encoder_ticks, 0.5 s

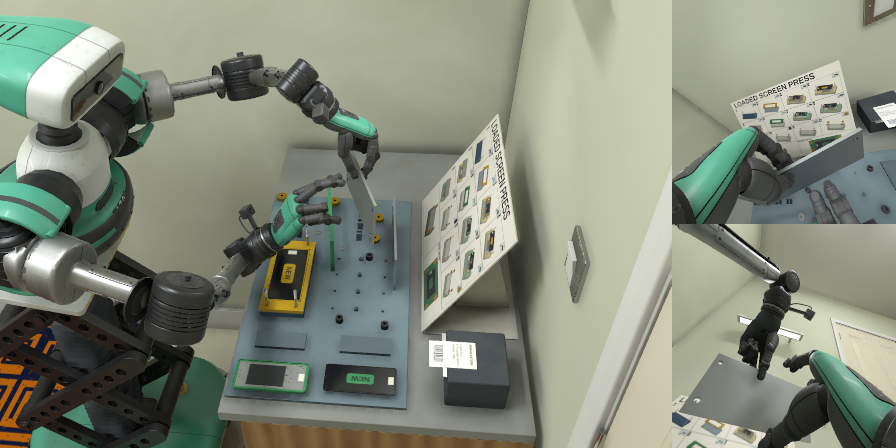R joints 94 18 -120 105 -51 -98 132, 558 62 239, 94 34 -1, 6 -16 98, 96, tips 15 -12 123, 24 105 124, 6 106 125, -10 40 66, -21 39 60. L joints 95 35 -63 99 54 -98 76, 599 106 279, 5 -16 -99, -94 -35 0, 0, tips 15 -38 124, 23 -53 126, 7 -53 125, -10 -42 56, -22 -42 51. Torso joints 221. Base. Camera 680 -966 1080, -9 75 -66, 99 10 -2
3123,2253,686,3239,1472,928,3548,96,15,-12,123,24,105,124,6,106,125,-10,40,66,-21,39,60,3131,2446,1331,3170,2667,930,2911,0,15,-38,124,23,-53,126,7,-53,125,-10,-42,56,-22,-42,51,221,0,0,2048

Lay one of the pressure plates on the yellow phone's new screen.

3126,2240,701,3227,1498,944,3526,96,15,-12,123,24,105,125,6,106,125,-10,40,65,-21,39,59,3132,2446,1332,3171,2668,930,2911,0,18,-57,117,21,-42,122,6,-45,121,-10,-43,56,-21,-41,51,221,0,0,2048
